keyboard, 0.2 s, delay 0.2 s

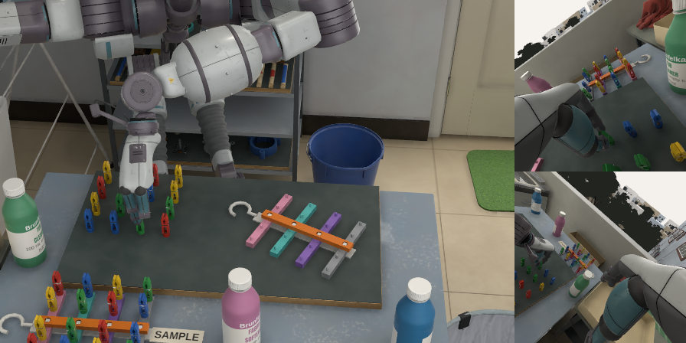R -567 877 1441, 0 100 0, 25 0 -97, 119, tips 21 -14 152, 30 130 154, 6 130 155. L -259 1160 1314, 0 100 1, -7 -1 100, 0, tips 22 -42 154, 25 -70 156, 9 -55 93. Camera 1240, -1 63 78, 100 1 0

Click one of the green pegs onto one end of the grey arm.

L> d27 r31 w1 e1 x1 index 0 1 0 middle 0 0 -3
